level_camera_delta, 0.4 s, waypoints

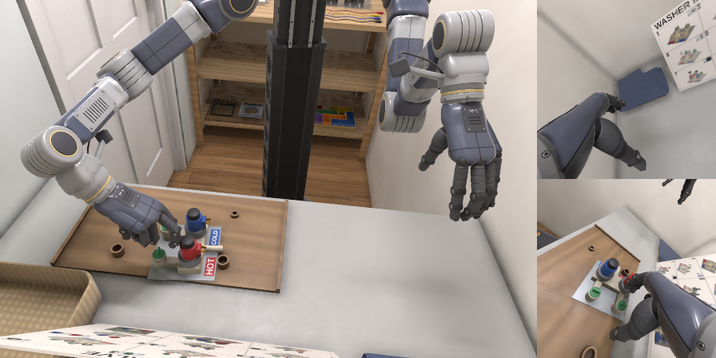R -210 573 460, 0 100 0, 99 0 -10, 79, tips 15 0 125, 24 93 125, 6 94 125, -10 40 66, -22 39 59. L 297 401 438, -1 100 -2, -14 2 99, 96, tips 15 12 123, 21 -106 124, 4 -106 125, -13 -107 122, -28 -104 102. Base. Camera 657, 3 67 74, 100 -4 0

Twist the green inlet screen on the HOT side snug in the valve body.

R518429537499525500505t500499500i500501500m501505499r500500499l500500500 L500501499 B500500500
